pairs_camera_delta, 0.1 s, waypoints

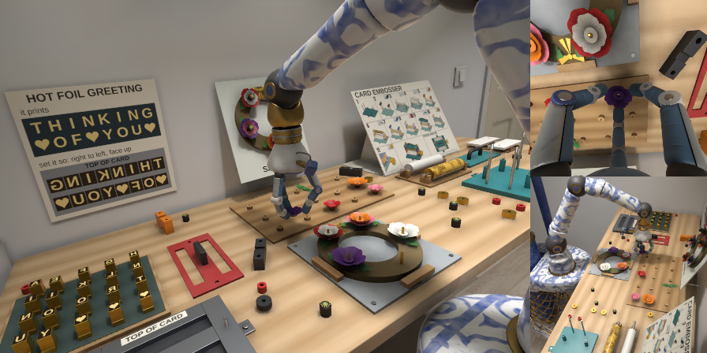R 60 69 647, 10 94 32, -99 5 16, 37, tips 0 -27 146, 23 13 146, -23 13 146. Base. Camera 344, -9 -94 -32

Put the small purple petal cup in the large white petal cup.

position x=+96 y=-6 z=-39 rotation rx=-0.7 ry=-4.8 rz=-2.0 grip=-4 thumb thumb_x=+0 thumb_y=+1 thumb_z=+0 index index_x=-2 index_y=-1 index_z=+0 middle middle_x=+2 middle_y=-1 middle_z=+0 | base forward=+0 left=+1 turn_left=+0.0
